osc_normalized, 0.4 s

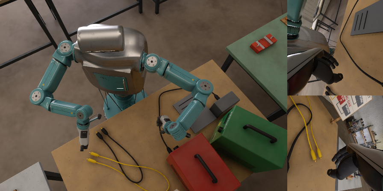R 528 -71 140, 11 -31 -94, 96 28 3, 28, tips 15 25 124, 21 68 125, 4 68 125. L 375 345 182, 23 -27 -93, 94 32 13, 28, tips 15 -26 124, 21 -69 126, 4 -69 125. Base. Camera 706 327 1334, -40 -9 -91, -19 98 -1

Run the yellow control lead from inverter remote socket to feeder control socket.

[0.133, 0.120, -0.275, -0.015, -0.018, -0.409, 0.42, 0.000, 0.000, 0.000, 0.000, 0.000, 0.000, 0.000, 0.000, 0.000, -0.006, 0.031, -0.034, 0.003, -0.005, -0.067, 0.41, 0.000, 0.000, 0.000, 0.000, 0.000, 0.000, 0.000, 0.000, 0.000, 0.000, 0.000, 0.000]
